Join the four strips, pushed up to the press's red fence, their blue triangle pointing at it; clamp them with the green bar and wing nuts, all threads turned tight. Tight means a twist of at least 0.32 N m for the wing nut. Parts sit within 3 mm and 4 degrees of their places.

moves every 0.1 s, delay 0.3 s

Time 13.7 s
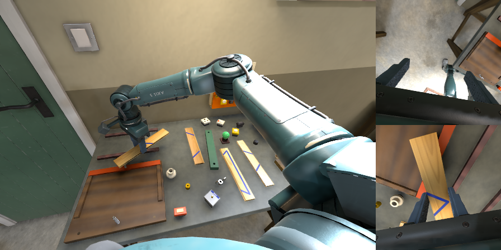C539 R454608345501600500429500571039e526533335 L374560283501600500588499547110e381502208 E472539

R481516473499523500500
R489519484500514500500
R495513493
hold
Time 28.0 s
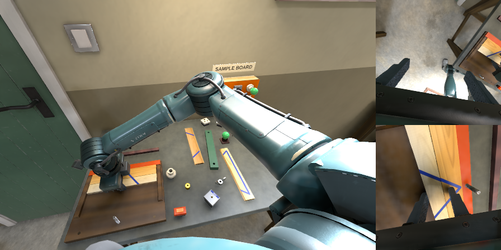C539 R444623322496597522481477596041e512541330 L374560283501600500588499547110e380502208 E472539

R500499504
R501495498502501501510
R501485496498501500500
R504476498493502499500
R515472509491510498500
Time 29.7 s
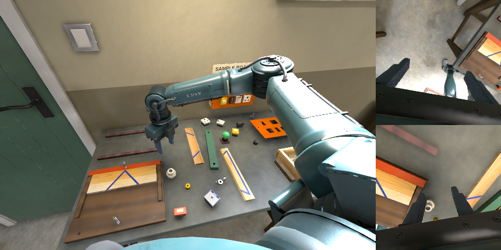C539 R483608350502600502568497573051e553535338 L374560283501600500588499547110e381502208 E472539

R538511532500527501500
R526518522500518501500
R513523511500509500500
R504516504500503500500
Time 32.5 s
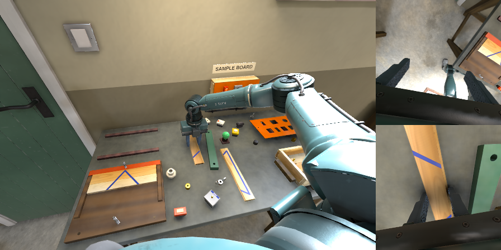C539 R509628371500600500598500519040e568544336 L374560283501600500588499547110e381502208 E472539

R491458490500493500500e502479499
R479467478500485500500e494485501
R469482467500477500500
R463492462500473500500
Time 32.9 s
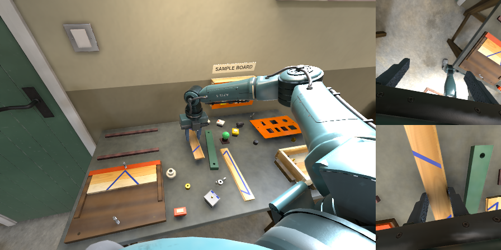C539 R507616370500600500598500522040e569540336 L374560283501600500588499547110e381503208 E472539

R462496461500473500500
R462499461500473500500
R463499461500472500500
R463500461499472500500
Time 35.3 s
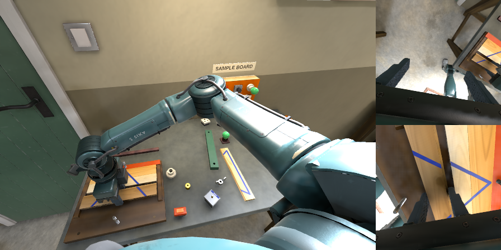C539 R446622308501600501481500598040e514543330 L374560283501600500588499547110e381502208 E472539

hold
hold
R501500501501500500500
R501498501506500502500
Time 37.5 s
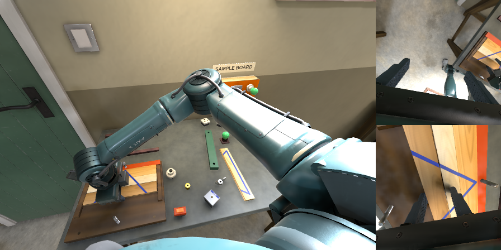C539 R445622313496597522481478596046e510539329 L374560283501600500588499547110e381502208 E472539

R497502514
R497502515
R497502515
hold
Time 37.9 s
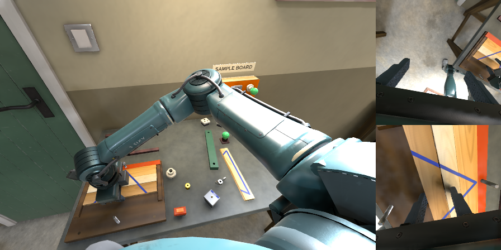C539 R445622313496598521481478596047e510540329 L374560283501600500588499547110e380502208 E472539

hold
R497503516
R497503517
hold
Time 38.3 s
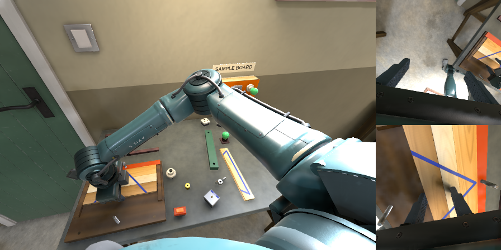C539 R445623314496598521481479596047e510540329 L374560283501600500588499547110e380502208 E472539

hold
R499500507
R501496498
R502485495500500500500
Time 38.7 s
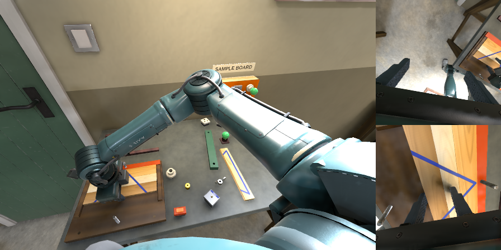C539 R445623314496598520481479596047e510540330 L374560283501600500588499547110e380502209 E472539

R505476496494499499503
R518473500491493498500
R533474504491485497500
R545482507493480497500
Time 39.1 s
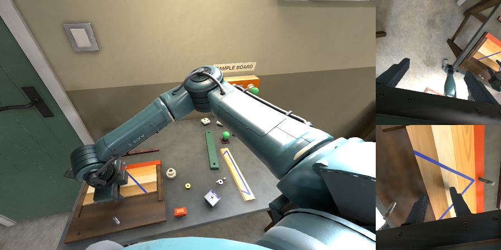C539 R446618312496598520481480596045e511538329 L374560283501600500588499547110e381502208 E472539

R551490508496478498500
R553496508497477498500
R553498509498476498500e554495506
R554500510499476499500e555496501
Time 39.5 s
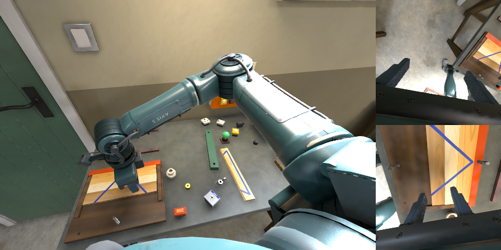C539 R461609314497600508459492591048e527533335 L374560283501600500588499547110e381502208 E472539

R553501510499477499500e557497497
R553501509499477498500
R553500509499477498500
R553500510499477498500
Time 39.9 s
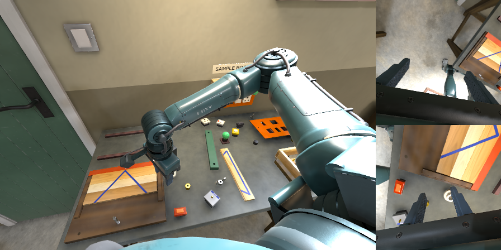C539 R485608318496600504430494571048e551531338 L374560283501600500588499547110e381502208 E472539

R553501510499476498500
R553501510500476498500
R553500510500476498500
R554501510500477498500
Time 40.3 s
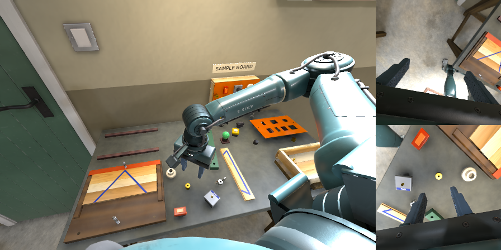C539 R508608322497600502410497543048e577532332 L374560283501600500588499547110e381502208 E472539

R553503510500477498500
R552507509500477498500
R549511509500478498500
R534518507500485499500
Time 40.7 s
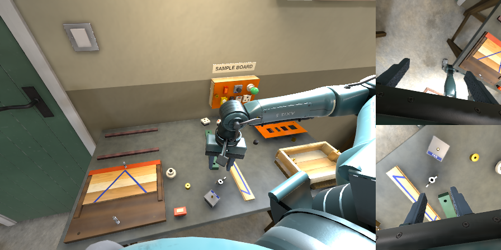C539 R531608326499600500400498509048e602537317 L374560283501600500588499547110e381502208 E472539

R517523504500492499500
R505516502
hold
R500500500
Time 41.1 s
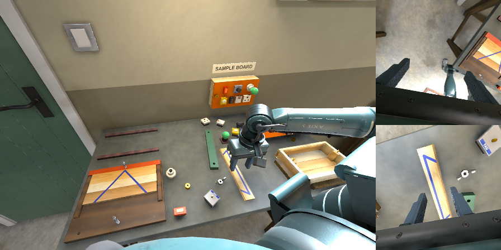C539 R549615328500600500402500483048e616544300 L374560283501600500588499547110e381502208 E472539

hold
R500501500
R500509501
R499517501
R499520501
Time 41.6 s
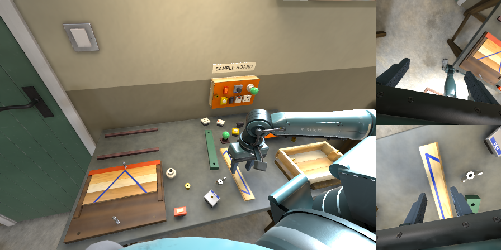C539 R549617329501600500402501481048e616544300 L374560283501600500588499547110e381502208 E472539

R500519500
R500514500
R500509500
hold
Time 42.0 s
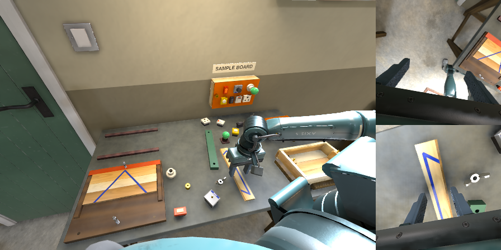C539 R549623329501600500402501481048e614544302 L374560283501600500588499547110e381502208 E472539

hold
R500500500
R500500500500500500460
R500500500500500500460
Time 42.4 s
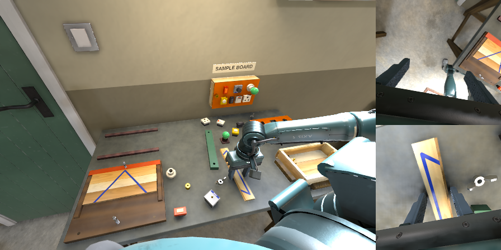C539 R549628329501600500402501481048e613544304 L374560283501600500588499547110e381502208 E472539

R500500500500500500460
R500500500500500500490
R500500500500500500490
R500500500500500500490
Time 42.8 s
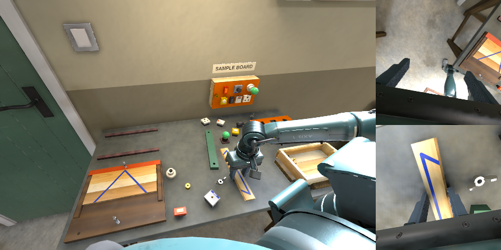C539 R549628329501600500402501481037e613544304 L374560283501600500588499547110e381502208 E472539

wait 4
R500488500
R499474500
R495463498500502500500
R488459496500506500500
R472468492500512500500
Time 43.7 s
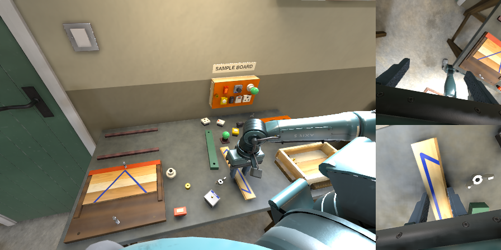C539 R549624329501600500402501481037e614544303 L374560283501600500588499547110e381502208 E472539

R457482488500518500500
R450492485499521500500
R448496485499522500500e452484547
R448498484500522500500e446485544
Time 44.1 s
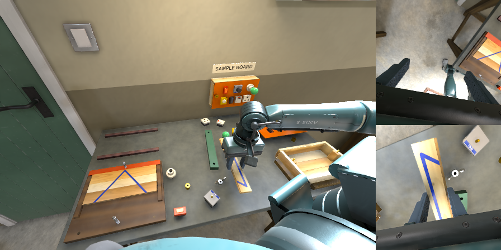C539 R540609327500600501400501494037e613542304 L374560283501600500588500547110e381502208 E472539

R449499485501522501500e444489536
R449500485500522501500
R448499485500522501500
R448500485500522501500
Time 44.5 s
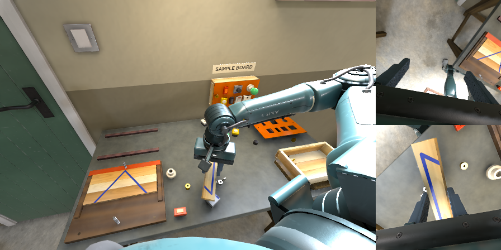C539 R518608320501600500404501526037e593536325 L374560283501600500588500547110e381502208 E472539

R448501485500523501500
R448500485500523501500
R449499484500522500500e443499504
R449499485500522500500e442499498
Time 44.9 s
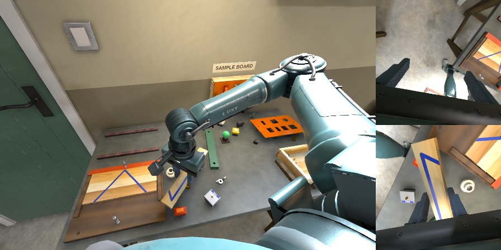C539 R495607314501600500417500556037e567533336 L374559283501600500588500547110e381502208 E472539

R449501485500522501500e446502494
R449502485500522501500
R449502486500522501500
R449505485500521500500
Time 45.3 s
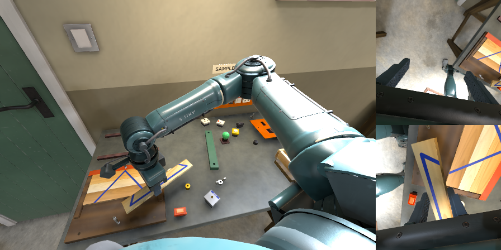C539 R475608308501600500437501578037e541535338 L374560283501600500588500547110e381502208 E472539

R452509486501520500500
R465515490501515501500
R480519495500509501500
R492513499500504501500
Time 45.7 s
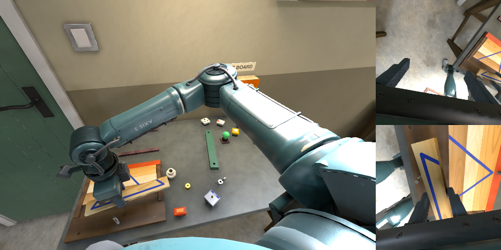C539 R453609301501600500466501594037e518537332 L374560283501600500588500547110e381502208 E472539

R497505500
hold
hold
R501509500
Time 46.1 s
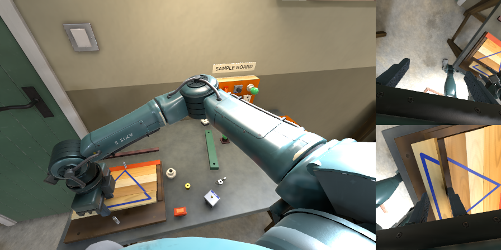C539 R442615298500600500481500598037e508542327 L374560283501600500588500547110e381502208 E472539

R501518500
R501519500
R500513500
R500508500
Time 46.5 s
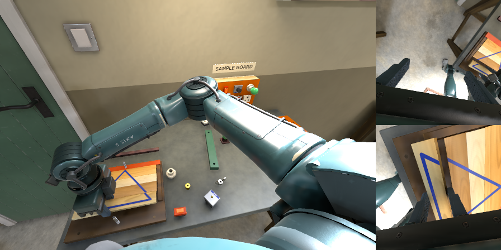C539 R442618298500600500481500598037e508543327 L374560283501600500588499547110e381502208 E472539

R500505500500500500510
R500503500500500500505
hold
hold
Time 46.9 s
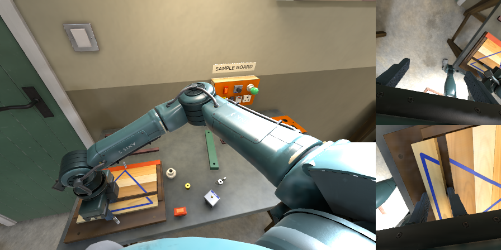C539 R442624298500600500481500598037e508546327 L374560283501600500588499547110e381502208 E472539

R500499500501500500500
R500498500507500501500
R501496500513500503500
R503495501516500503500
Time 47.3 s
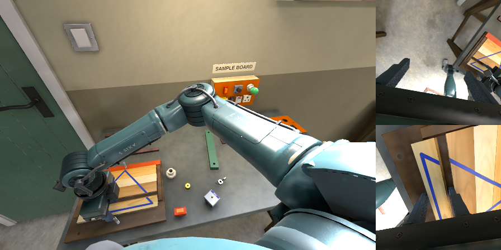C539 R442624298500600500481500598042e508547327 L374560283501600500588499547110e381502208 E472539

R506496503515500503500
R504498506509500502500
R500499511
R498500512
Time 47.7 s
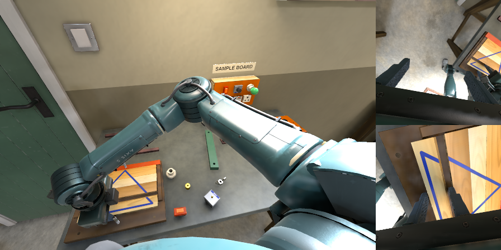C539 R443622299497598519481480596042e505542325 L374560283501600500588499547110e381502208 E472539

R498500510
R498501510
R497502514
R497503518502501500500
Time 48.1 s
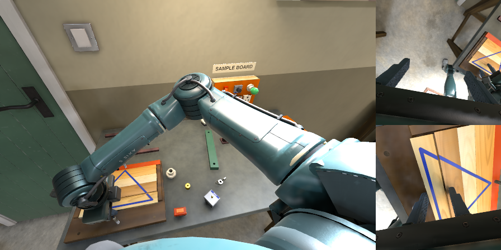C539 R443622302496597524482476595042e505541325 L374560283501600500588499547110e381502208 E472539

R496504522
R496504522
hold
hold
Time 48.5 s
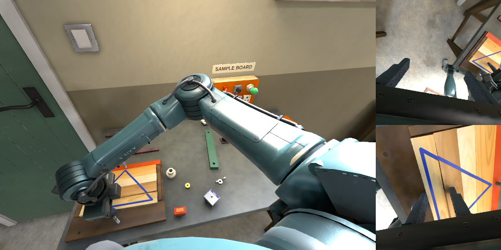C539 R443622304496598521481479596044e505541327 L374560283501600500588499547110e380502209 E472539

R499501508e497495498
R501496499505501501500e496491497
R501486497501500501500
R503477498495499499500
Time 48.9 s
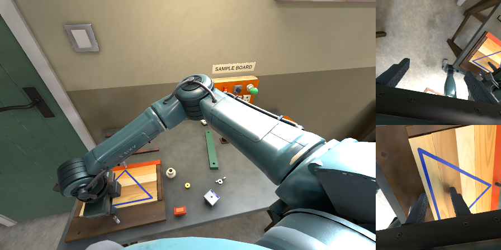C539 R443622304497598520481480596044e506542327 L374560283501600500588499547110e380502209 E472539

R514473505492494498500
R527475514491487498500
R536481522493483498500
R541489525495481498500
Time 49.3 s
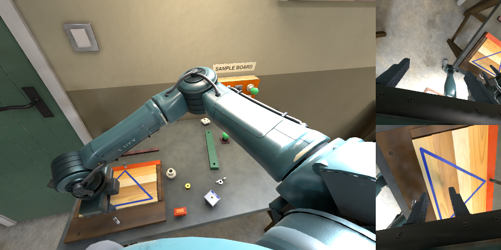C539 R444617303497598518481481596042e507538327 L374560283501600500588499547110e381502208 E472539

R543495527497480498500
R543498528498479498500
R543500528499479499500
R544500528499480499500
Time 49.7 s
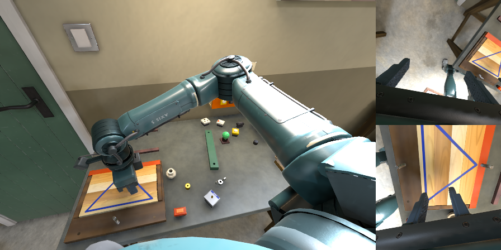C539 R460608312497600506455493589042e526534335 L374560283501600500588499547110e381502208 E472539

R544500528499480498500e548496499
R543500528499479498500
R543500528500479499500
R544500528500479499500
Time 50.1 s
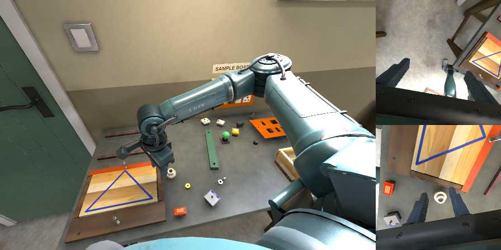C539 R480608324497600503430495571042e549534338 L374560283501600500588499547110e381502208 E472539

R544500528500479498500
R543500529499479498500
R543502529499480498500
R543503528500480499500
